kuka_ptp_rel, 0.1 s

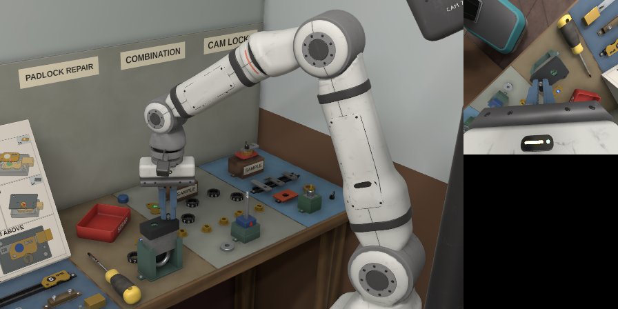R joints -6 16 110 0 54 -124, 524 45 135, -1 0 -100, 77 64 -1, 8. Torso joints 424. Base. Camera -223 938 792, 50 -76 -41, -83 -56 3

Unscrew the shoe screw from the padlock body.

GRIP(0.0)
